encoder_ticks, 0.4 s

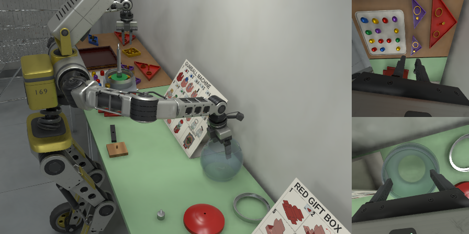R joints 107 57 -121 72 -79 63 12, 553 -429 129, 24 0 -97, 0 -100 0, 100. L joints 127 72 -117 89 -80 98 -90, 420 446 241, 0 0 -100, 97 -26 0, 26. Torso joints 395. Base. Camera -103 -1436 1024, 34 77 -54, 93 -38 5
3265,2697,670,2866,1154,2770,2182,100,3487,2873,718,3065,1140,3168,1027,26,395,0,0,2048

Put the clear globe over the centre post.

3282,2700,674,2869,1153,2791,2183,110,3488,2874,718,3066,1140,3168,1027,26,395,0,0,2048
